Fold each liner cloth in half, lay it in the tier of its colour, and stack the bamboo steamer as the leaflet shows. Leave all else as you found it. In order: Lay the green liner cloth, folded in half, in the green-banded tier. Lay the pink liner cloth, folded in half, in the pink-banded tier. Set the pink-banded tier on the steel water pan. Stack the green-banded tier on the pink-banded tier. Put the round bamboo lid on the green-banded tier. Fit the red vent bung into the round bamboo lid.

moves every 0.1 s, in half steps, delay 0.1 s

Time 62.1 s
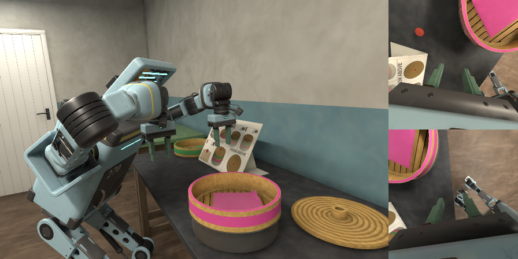C511 R464562452500600500416500446045e437515378 L522562490500600500416500446045e496525558

B499526539
B499529544
B499531548
B499534551
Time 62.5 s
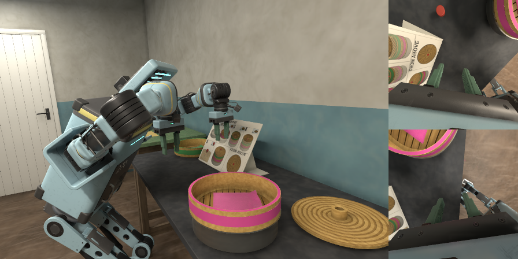C511 R471562474500600500423500436045e453515396 L525562518500600500423500436045e490525581

B499536554
B499537556
B499537557
B499537556
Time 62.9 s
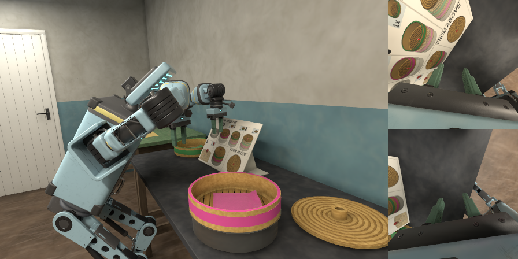C511 R477562504500600500435500424045e471515423 L523562557500600500435500424045e479525612

B498537556
B498536554
B499534552
B499532549
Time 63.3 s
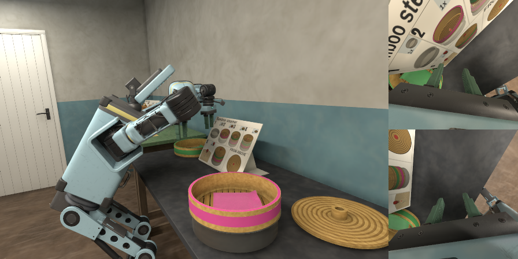C511 R477562535500600500448500414045e485515455 L514562595500600500448500414045e461525642

B499529545
B500526539
B500523534
B500519528
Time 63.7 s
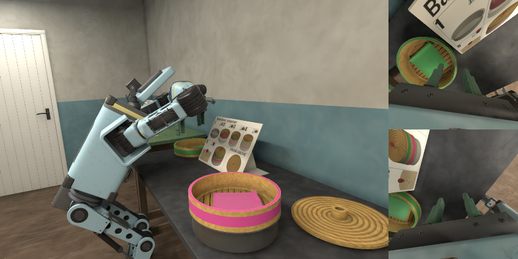C511 R474562559500600500460500408045e493515482 L503562623500600500460500409045e443525664

B500514522
B500509515
B500505508
hold
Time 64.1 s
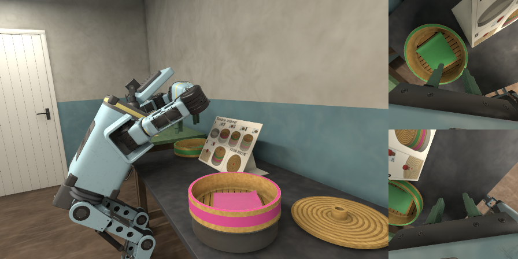C511 R472562570500600500465500406045e495515496 L496562635500600500465500406045e433525675

hold
hold
hold
hold
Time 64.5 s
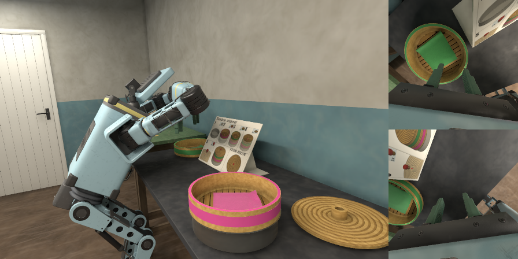C511 R472562570500600500465500406045e496515497 L496562635500600500465500406045e433525675

R504510524 L504510524
R507522549 L507522549
R509534576 L510536578
R513542593 L513542593
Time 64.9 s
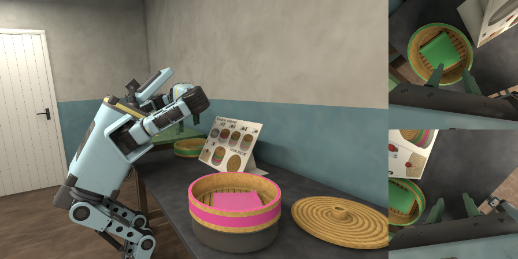C511 R473565577500600500465500406045e497515502 L497565642500600500465500406045e432526677

R514546600 L515546599
R515544599 L515546599
R515544599 L514546600
R514546600 L512544599
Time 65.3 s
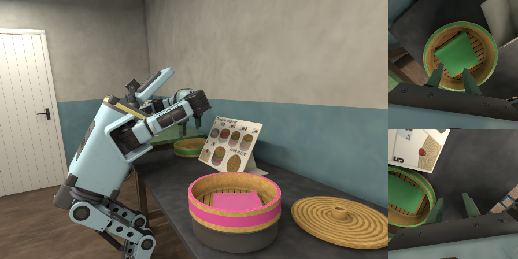C511 R476575598500600500465500406045e498519522 L501575664500600500465500406045e428533684

R514546600e484522592 L514544597
R513542593 L515544592
R510540571 L512540570
R508538546 L506536544
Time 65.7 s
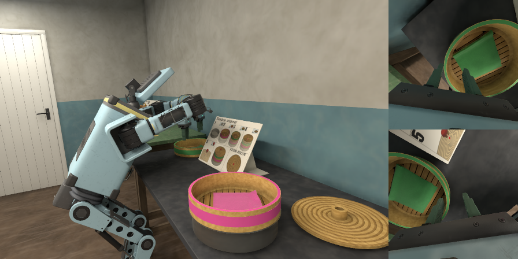C511 R479584618500600500465499406045e495524541 L503585684500600500466500406045e427538687

R505528521 L504526519
R502516506 L501518504
R500508500
L500502500
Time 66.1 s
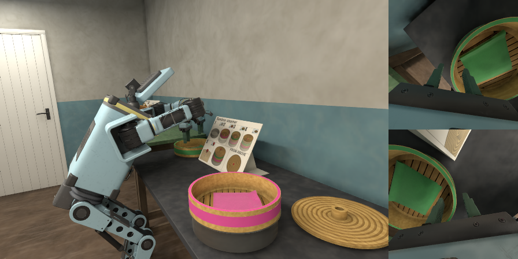C511 R480590622500600500465500406045e494528547 L504590688500600500465500406045e427542687

R500500500
hold
R500502500 L499504498
R499520498 L496520498
R497540500 L493540497
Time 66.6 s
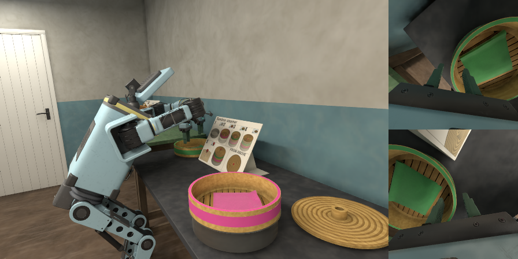C511 R480590622500600500465500406045e494529547 L504590688500600500465500406045e427542687

R497556500 L493556497500500503500
R499560498 L496560501
R500552500 L497554500
R500540500 L499540498
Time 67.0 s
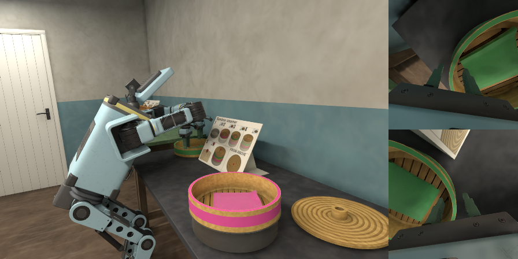C511 R479601622500600500465500406045e496534548 L503601688499600500465500406045e426547689

R500526500 L499526498
R500514500500502500500 L500514500
R500506500
hold
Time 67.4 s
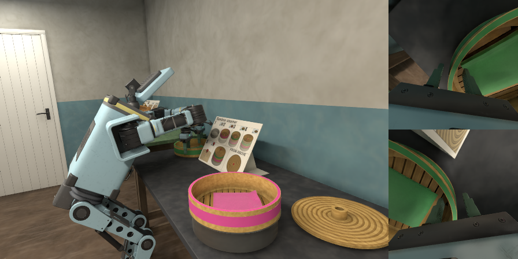C511 R479607622500600500465500406045e496537549 L503607688499600500465500406045e426550689

L500500500
R500500500500500500460 L500500500500500500460
R500500500500500500460 L500500500500500500460
R500500500500500500460 L500500500500500500460
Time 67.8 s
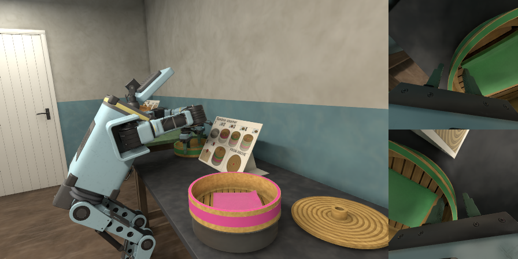C511 R479607622500600500465500406043e496537549 L503607688499600500465500406045e426550689

R500500500500500500472 L500500500500500500470
hold
hold
L499500496500502500500
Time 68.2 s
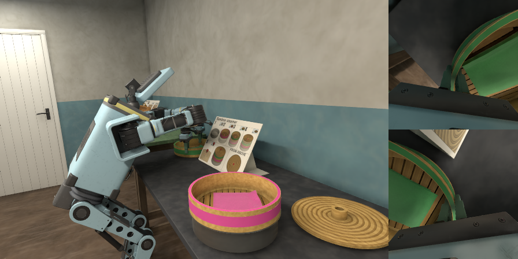C511 R479607622500600500465500406010e496537548 L503607688499600500466500406010e426550689

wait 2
R501474502 L499476496
R501446502 L500448497
R501416502 L500416497e499454496
R500400500 L500398497e501446492
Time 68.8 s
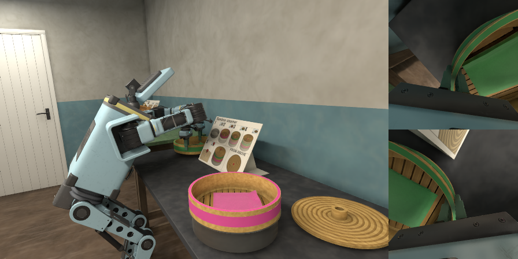C511 R479600622500600500465500406010e496535548 L503601688499600500466499406010e426548689

R501390502 L500388497e502444486
R501392502500498500500 L497390500500500500500
R499396506500492500500 L482394503500494500500
R495404511500484500500 L463404506500486500500
